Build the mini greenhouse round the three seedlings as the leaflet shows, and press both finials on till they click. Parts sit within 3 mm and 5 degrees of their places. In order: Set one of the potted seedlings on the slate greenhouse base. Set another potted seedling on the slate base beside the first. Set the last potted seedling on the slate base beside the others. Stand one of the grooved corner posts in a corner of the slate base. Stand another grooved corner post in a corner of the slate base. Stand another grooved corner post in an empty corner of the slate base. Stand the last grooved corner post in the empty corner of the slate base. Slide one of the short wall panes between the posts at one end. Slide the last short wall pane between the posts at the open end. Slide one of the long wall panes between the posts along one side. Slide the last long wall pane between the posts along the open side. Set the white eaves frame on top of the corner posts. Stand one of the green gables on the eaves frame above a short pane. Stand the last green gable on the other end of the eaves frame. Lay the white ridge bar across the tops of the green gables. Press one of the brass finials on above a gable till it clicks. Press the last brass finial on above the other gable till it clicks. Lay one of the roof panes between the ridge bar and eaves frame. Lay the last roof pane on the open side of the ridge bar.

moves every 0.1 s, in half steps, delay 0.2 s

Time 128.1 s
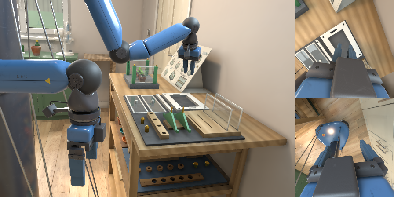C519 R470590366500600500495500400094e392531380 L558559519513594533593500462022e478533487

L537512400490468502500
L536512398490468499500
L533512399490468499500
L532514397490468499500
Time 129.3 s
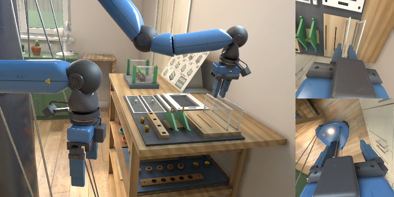C519 R470590366500600500495500400094e392531380 L576567461496598517597500525022e500517467

L499500502500500500500
hold
L500500500
hold
hold
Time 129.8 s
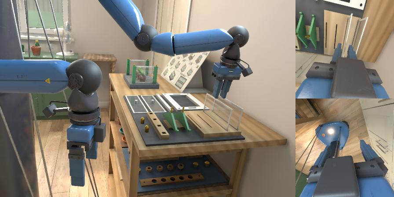C519 R470590366500600500495500400094e392531380 L576567461496598517597500525022e501517467

L500512503
L499526504500498500500
L498542506
L499552504
L499556504
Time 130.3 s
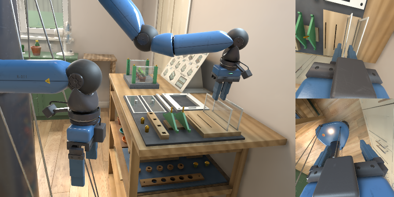C519 R470590366500600500495500400094e392531380 L576571461495598517597500526022e500517468

L499554504
L499544504
L499530502
L500516500
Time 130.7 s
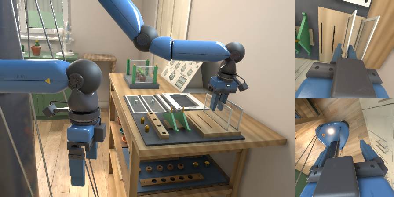C519 R470590366500600500495500400094e392531380 L575583462495598517597500526022e500517468

hold
hold
L500498500500500500478
hold
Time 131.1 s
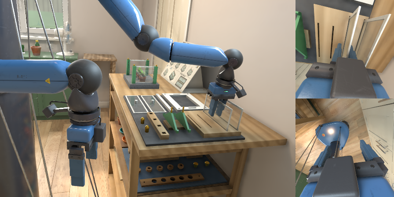C519 R470590366500600500495500400094e392531380 L575586462495598517597500526022e500517468

hold
hold
hold
hold
hold
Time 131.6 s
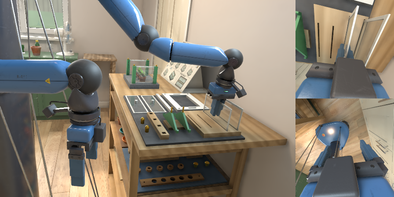C519 R470590366500600500495500400094e392531380 L575586462495598517597500526007e501517468

hold
L500488500
L500472500
L499456502503500500500
L498446506507500501500
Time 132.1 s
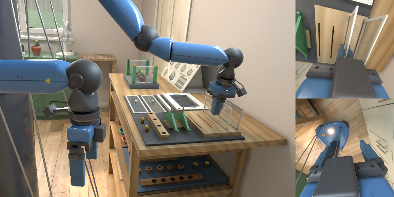C519 R470590366500600500495500400094e392531380 L575583462495598517597500526007e500517468

L495446517509500502500
L491452532507500504500
L484468555507500504500
L481480574506500502500
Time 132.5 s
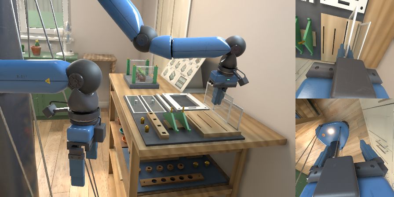C519 R470590366500600500495500400094e392531380 L574572466494597522597500526007e499518469

L476482591506500502500
L471480600507500501500
L468480603507500501500
L470480601506500502500
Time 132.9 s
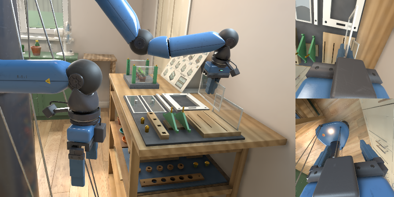C519 R470590366500600500495500400094e392531380 L570567485493596526597500526007e495523476

L470480601506500502500
L467480601506500502500
L465478600506500502500
L465480600504500501500
